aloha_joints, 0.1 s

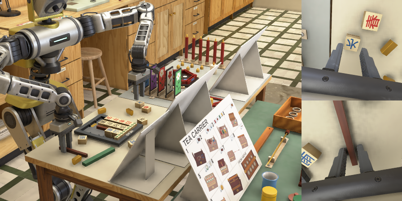R joints 97 60 -120 117 -98 66 52, 370 -257 16, 0 0 -100, 10 -99 0, 23. L joints 107 56 -125 123 -93 68 67, 356 227 57, 0 0 -100, 3 -100 0, 35. Torso joints 380. Base. Camera 1509 -1317 879, -53 75 -40, 82 58 0
[1.867, 0.976, -2.174, 2.150, -1.625, 1.186, 1.165, 0.32, 1.685, 1.042, -2.101, 2.041, -1.719, 1.160, 0.912, 0.21, 0.380, 0.000, 0.000, 0.000]

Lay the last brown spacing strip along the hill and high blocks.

[1.867, 0.976, -2.174, 2.150, -1.625, 1.186, 1.165, 0.32, 1.685, 1.043, -2.101, 2.041, -1.718, 1.161, 0.911, 0.06, 0.380, 0.000, 0.000, 0.000]
